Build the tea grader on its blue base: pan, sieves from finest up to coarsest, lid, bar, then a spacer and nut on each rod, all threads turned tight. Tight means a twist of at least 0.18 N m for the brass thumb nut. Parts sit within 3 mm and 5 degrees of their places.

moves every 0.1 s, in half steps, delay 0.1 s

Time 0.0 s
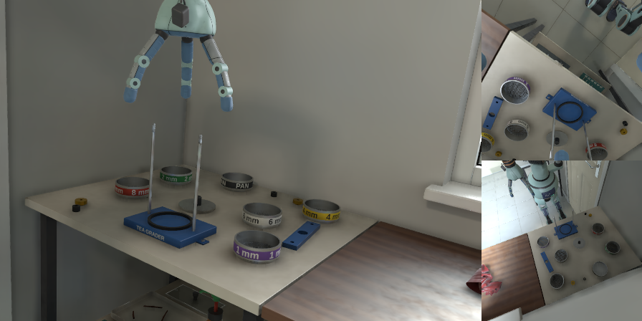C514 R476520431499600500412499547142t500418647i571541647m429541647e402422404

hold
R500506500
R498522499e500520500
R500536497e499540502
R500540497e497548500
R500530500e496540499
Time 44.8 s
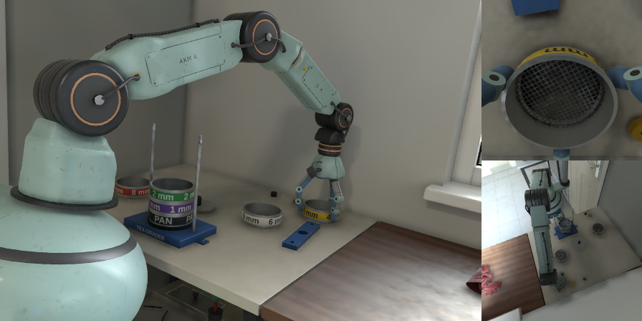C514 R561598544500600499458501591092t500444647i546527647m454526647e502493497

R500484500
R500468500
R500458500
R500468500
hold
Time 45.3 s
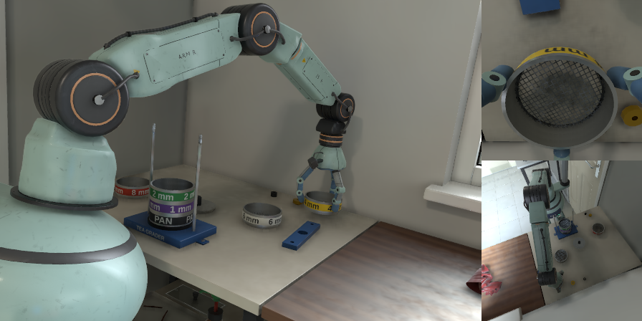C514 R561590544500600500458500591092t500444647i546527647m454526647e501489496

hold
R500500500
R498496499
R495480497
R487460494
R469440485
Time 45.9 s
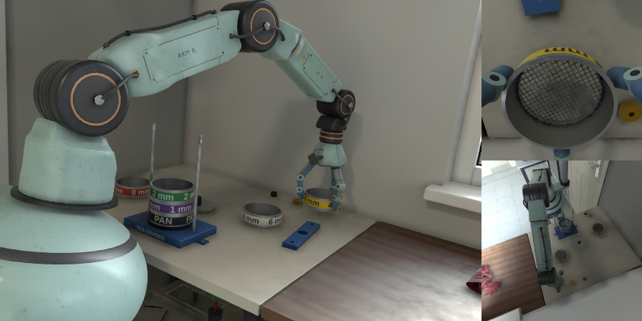C514 R560586543500600500458500591092t500444647i546527647m454526647e499485495

R447428477
R433426470
R427430465
R422434464
R421436463
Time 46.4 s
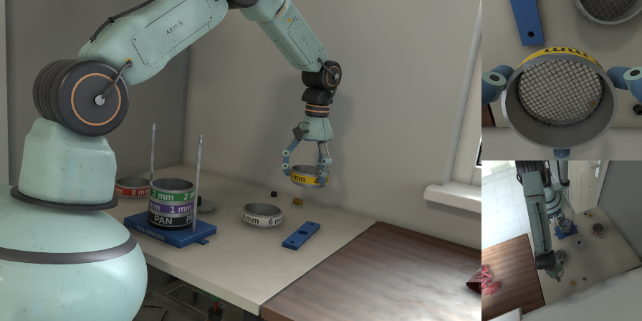C514 R545569536501600500459500591092t500444647i546527647m454526647e485461487

R419438462
R417440461
R415444461
R415446461
R413448460
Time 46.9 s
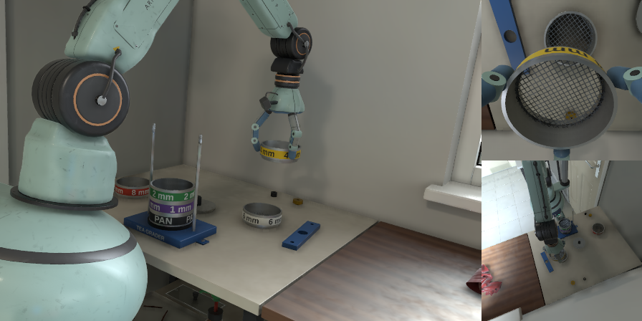C514 R523554526501600500459500591092t500444647i546527647m454526647e467443474

R413448460
R413452460
R411454459500498503500
R411458459
R411460459499500502500
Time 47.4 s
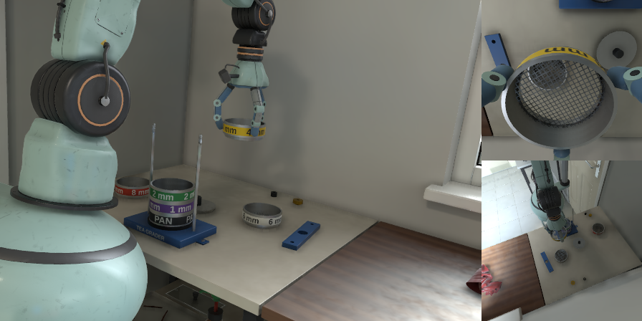C514 R499541515500600501458500591092t500444647i546527647m454526647e447433456

R408464457
R405470457
R407484458
R411498459
R433528470
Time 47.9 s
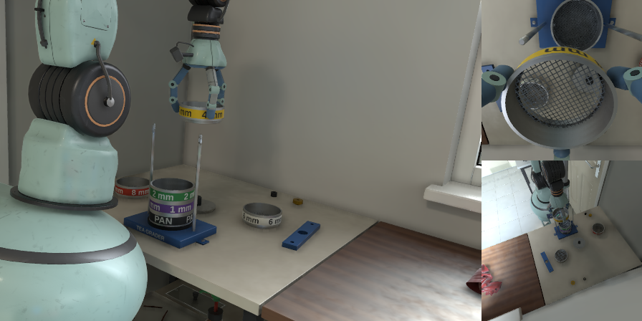C514 R474534503501600500458500591092t500444647i546527647m454526647e434430435

R458560483
R482586494
R497598500
R502602501
R500596500
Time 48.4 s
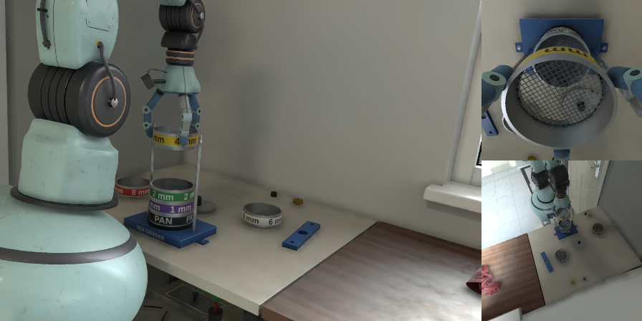C514 R466554500500600500458500591092t500444647i546527647m454526647e441431446

R500578500
R500554500
R500528500
hold
hold
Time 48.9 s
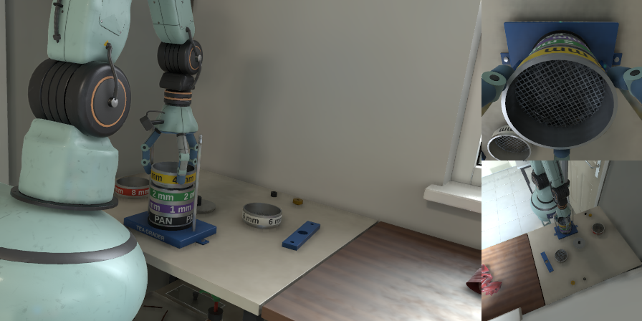C514 R466570500500600500458500591092t500444647i546527647m454526647e447433458

hold
R500506500
R499512502
R499514502
R500514500
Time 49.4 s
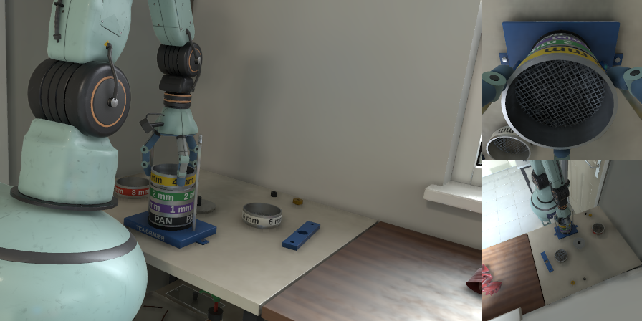C514 R466571500500600500458500591092t500444647i546527647m454526647e448434460

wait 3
Rt500511500i485491499m514493499
R500500500t500504500i495497500m505498500
Rt500499500i501501500m499500500
Rt500497500i503502500m497501500
R500500500t500495500i504502500m496502500
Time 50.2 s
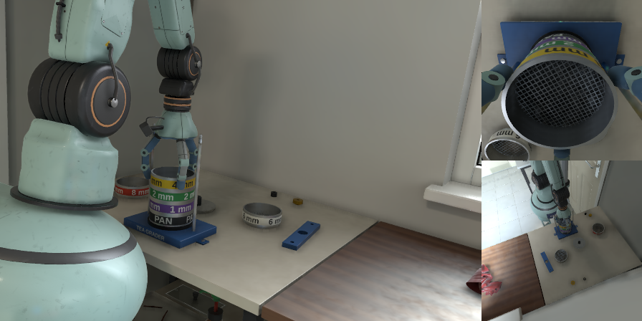C514 R466572500500600500458500591096t500442647i548528647m453527647e448434461

R500494500t500489500i510506500m489507500
R500476500t500492500i508505500m491506500
R500452500t500496500i505503500m494504500
R498424499
R498402499t500501500
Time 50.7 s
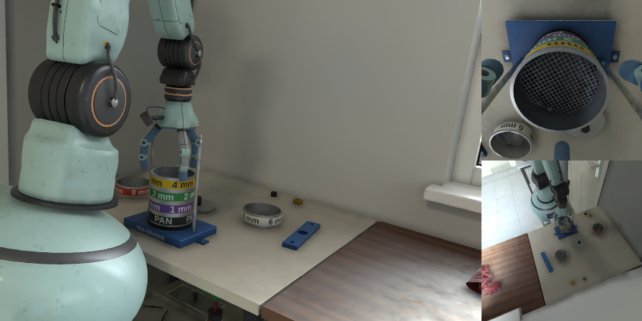C514 R466562500500600500458500591116t500433647i557533647m443533647e443432451

R500390500
R504392501500500500500
R521406508
R542430520
R567474533
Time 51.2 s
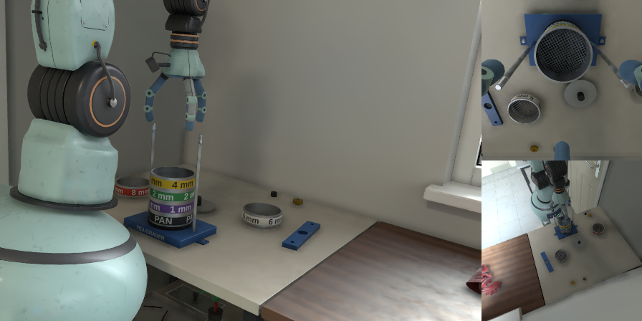C514 R471536502500600501458500591116t500434647i557533647m443533647e435430435

R583516542
R591544545
R586558542
R583568539
R579574537
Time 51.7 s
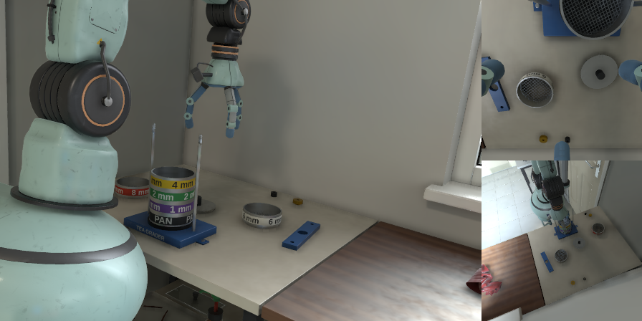C514 R493547513499600500458500591116t500434647i557533647m443533647e449434459

R575580536
R573582535
R572584534
R566586532
R560590530
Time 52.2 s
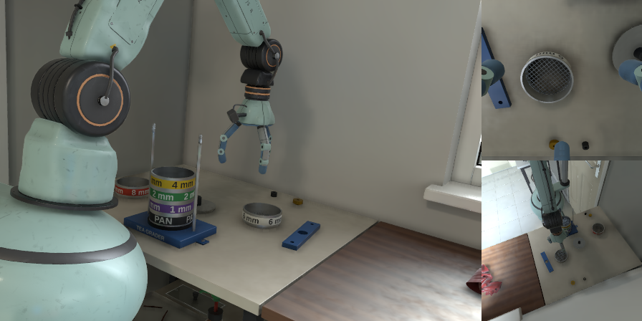C514 R513569522499600500458500591116t500434647i557533647m443533647e469446478

R554590528
R534576517
R515558506
R504532501
R500510500
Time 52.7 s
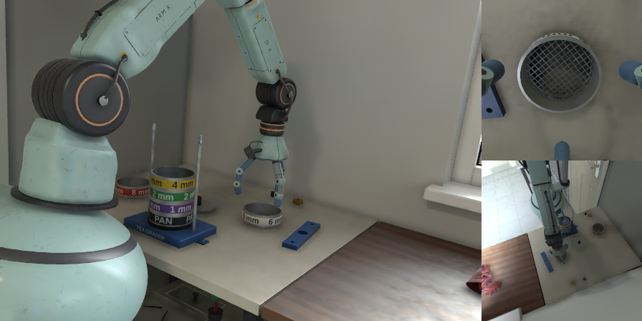C514 R521586526500600500458500591116t500434647i557533647m443533647e480458487

hold
hold
R498514496
R497528493
R497540493
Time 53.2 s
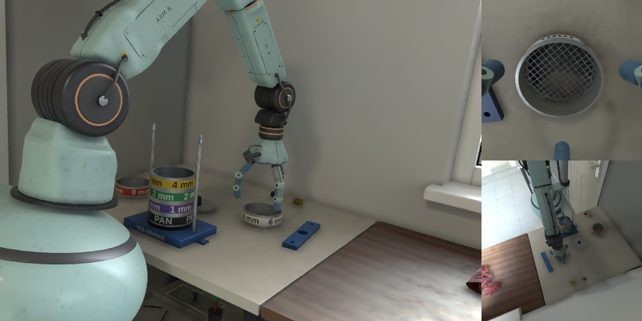C514 R520589525500600500458500591116t500434647i557533647m443533647e480459488

R501544496
R501538498
R500526500
hold
R500504500
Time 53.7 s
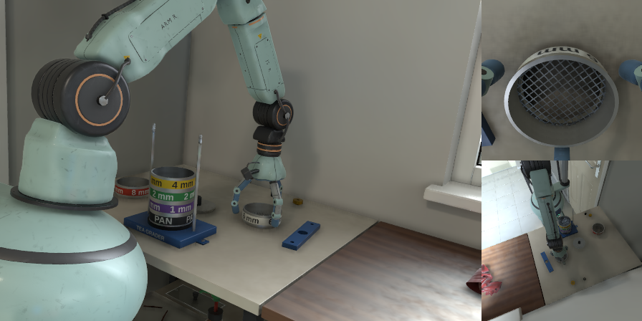C514 R520598525500600500458500591116t500434647i557533647m443533647e484464491

hold
R500500500
Rt500505500i497498500m503498500
hold
Ri496497500m503498500
Rt500502500i496498500m504498500
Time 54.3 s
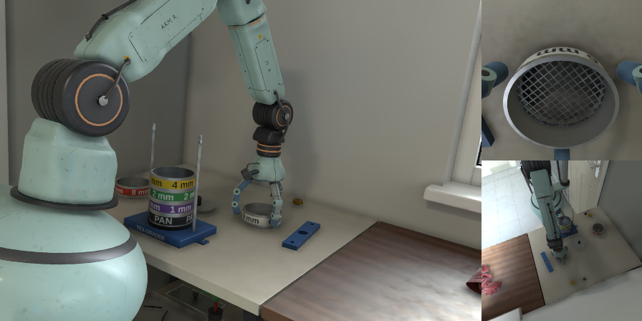C514 R520598525500600500458500591108t500439647i553531647m446532647e484464491

Ri496498500m504498500
Rt500502500i496498500m504498500
Rt500503500i496497500m504498500
Rt500503500i496497500m504497500
Rt500503500i496497500m504497500
Rt500503500i496498500m504497500
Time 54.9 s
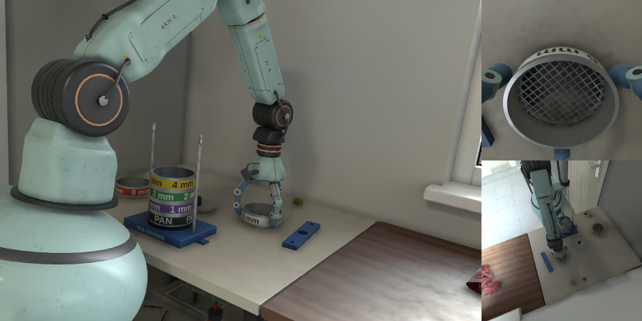C514 R520598525500600500458500591097t500442647i548528647m452528647e484464491

Rt500499500i501500500m500500499
Rt500505500i493496500m507496500
Rt500511500i485492499m514492499
Rt500516499i479488497m520489498
hold
R500494500i481489497
R500484500
R500468500
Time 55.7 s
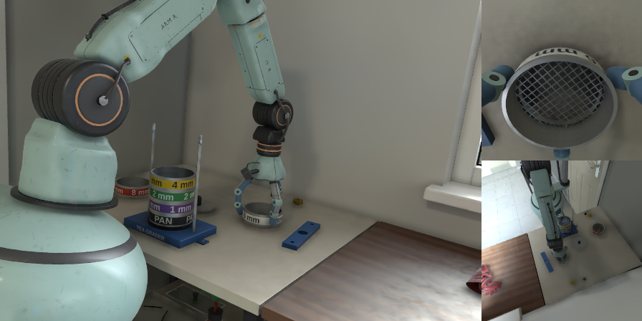C514 R520596525500600500458500591092t500444647i545526647m454527647e483463491

R500456500m519489497
R500468500
R500488500
hold
hold
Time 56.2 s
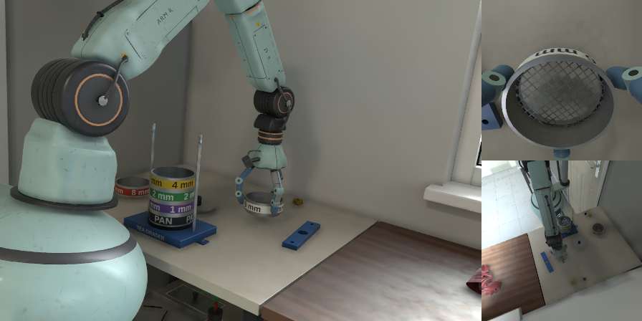C514 R520590525500600500458500591092t500444647i545526647m454527646e481459488

R498480499
R497456498
R489432495
R480416490
R468406487
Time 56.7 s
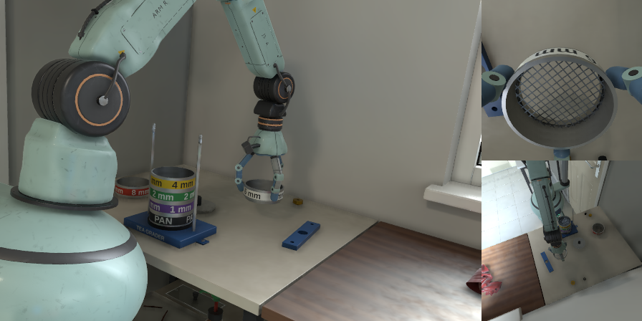C514 R517574523500600501458500591092t500444647i545526647m454527646e474451482

R460408481
R450412477
R444414475
R440420474
R435422471
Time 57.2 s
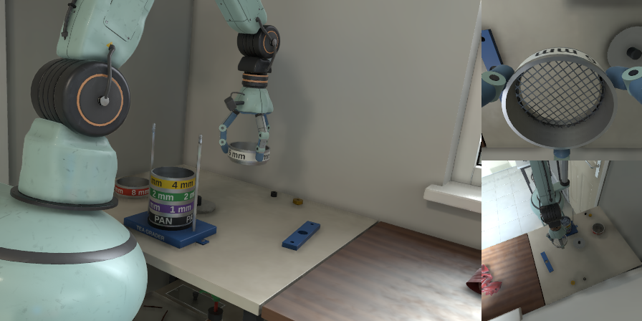C514 R504553517501600501458500591092t500444647i546526647m454527646e457437467

R430428467
R428434466
R424440465m518488498
R420444465
R415456461
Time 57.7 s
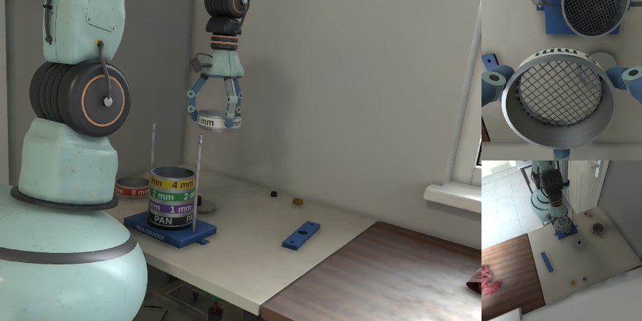C514 R484535508501600501458500591092t500444647i545526647m454526647e440431446

R413472460
R422500464
R438530473
R463566486
R486590495
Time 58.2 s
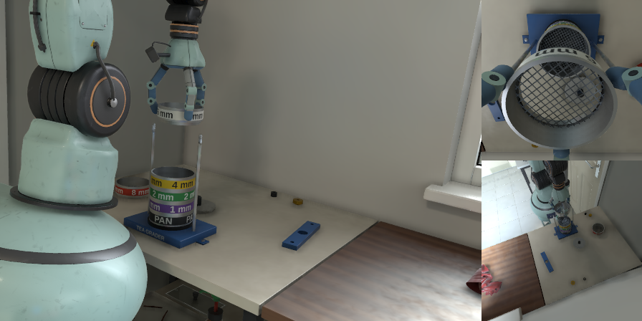C514 R467539500501600500458500591092t500444647i545526647m454526647e435430433

R497600500
R499592502
R500574500
R500552500
R501526498
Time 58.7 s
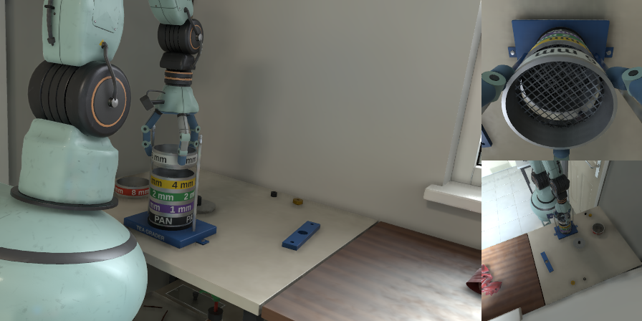C514 R466561500500600500458500591092t500444647i545526647m454526647e443431450

hold
R500500500
hold
hold
R500506500
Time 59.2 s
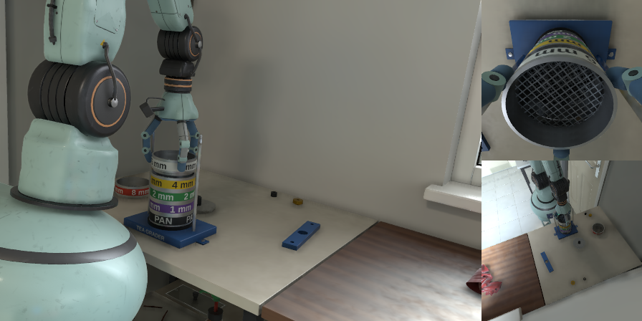C514 R466562500500600500458500591092t500444647i545526647m454526647e443431451

R500512500
R500516500
R500514500
R500508500
hold
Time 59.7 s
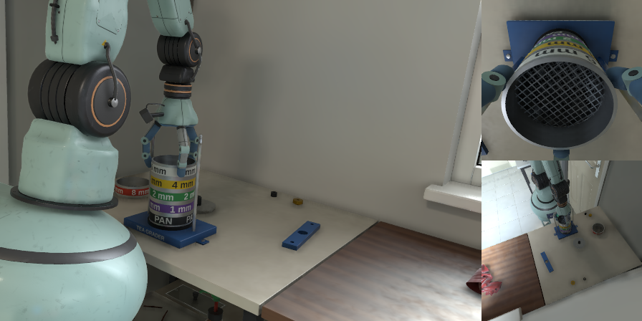C514 R466565500500600500458500591093t500443646i546526647m453526646e445432454

hold
Rt500507500i491494499m510494499
R500500500t500501500i500500501m500500501
Rt500498500i502501500m498501500
Rt500496500i503502500m497502500
R500500500t500490500i510506500m491505500
R500494500t500490500i511506500m490506500
R500478500t500495500i508504500m493504500
R498458499i503502499
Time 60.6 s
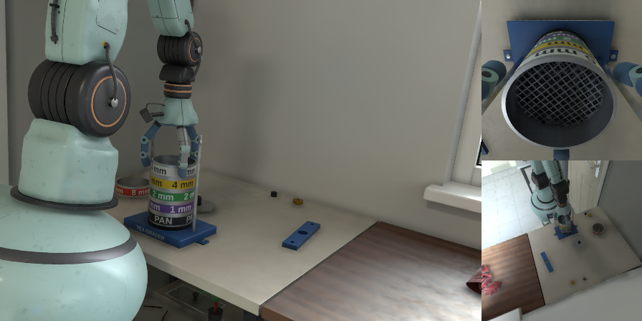C514 R466564500500600500458500591115t500433647i556532647m444532647e444432452

R498430499t500501500
R498410503t500501500
R491406516
R482408532
R469424554
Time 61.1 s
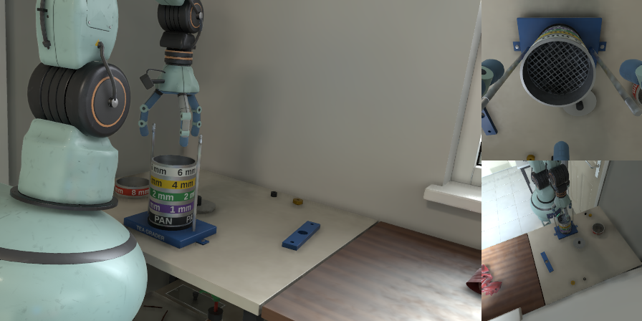C514 R465543502501600500458500591116t500434647i557533646m443533647e437430436

R458448573
R450474587
R447494592
R448514590
R449528589
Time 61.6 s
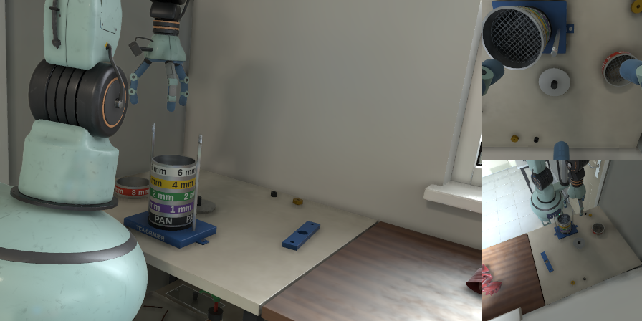C514 R451535525501600499458501591116t500434647i557533646m443533647e443431449

R452542584
R454554582
R457564575
R461572568
R466580562
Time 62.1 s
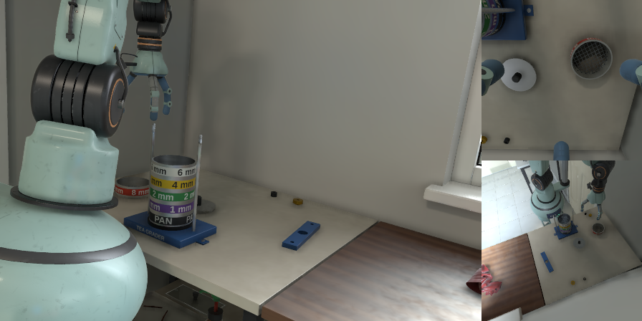C514 R440549546501600499458501591116t500434647i557533646m443533647e443438475

R469586554
R476594544
R480600535
R487602525
R492598514502500501500
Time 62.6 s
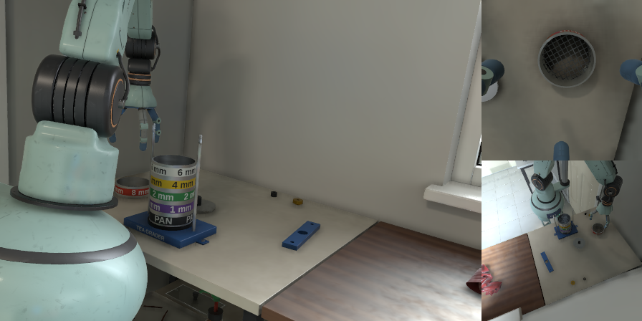C514 R433574557501600499458501591116t500434647i557533646m443533647e440451496

R497578508
R499554502
R500528500
hold
hold
